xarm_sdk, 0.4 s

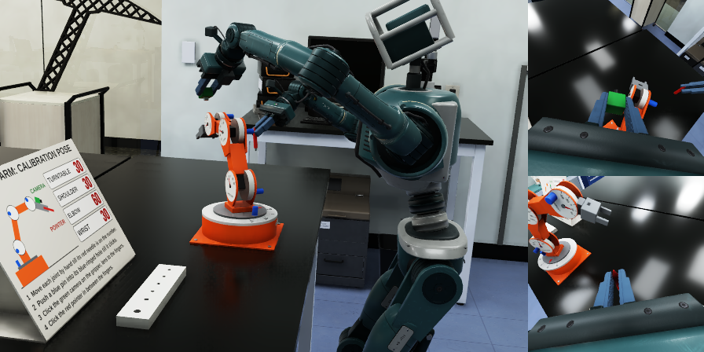R 469 -206 204, 57 58 -58, 71 -70 1, 11. L 565 90 356, 52 -50 -69, -73 -68 -5, 29. Base. Camera 198 1744 546, 12 -96 -24, -99 -13 4
right.set_servo_cartesian([468.8, -205.9, 204.1, 179.5, -54.5, 46.0])
right.set_gripper_position(81)
left.set_servo_cartesian([565.2, 90.4, 356.1, -175.9, -45.9, -50.0])
left.set_gripper_position(222)
base.move(0.0, 0.0, 0.0)

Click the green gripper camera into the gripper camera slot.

right.set_servo_cartesian([468.9, -206.1, 204.0, 179.5, -54.6, 46.0])
right.set_gripper_position(3)
left.set_servo_cartesian([573.5, -3.6, 342.7, -176.9, -43.5, -58.0])
left.set_gripper_position(0)
